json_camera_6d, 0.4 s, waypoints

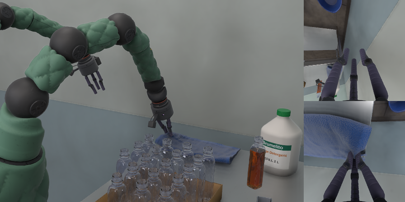R 73 133 1616, 26 83 49, -96 25 8, 8. L -244 -57 1775, 34 83 44, -25 -38 89, 32. Camera 621, 2 -96 -28
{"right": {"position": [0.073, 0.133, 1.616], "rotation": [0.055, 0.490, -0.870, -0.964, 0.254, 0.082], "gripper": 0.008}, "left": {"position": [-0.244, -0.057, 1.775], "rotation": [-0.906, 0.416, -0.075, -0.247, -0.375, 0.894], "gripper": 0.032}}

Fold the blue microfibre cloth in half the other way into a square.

{"right": {"position": [0.116, 0.082, 1.578], "rotation": [0.053, 0.492, -0.869, -0.966, 0.246, 0.081], "gripper": 0.005}, "left": {"position": [-0.244, -0.057, 1.775], "rotation": [-0.906, 0.416, -0.075, -0.247, -0.375, 0.893], "gripper": 0.032}}
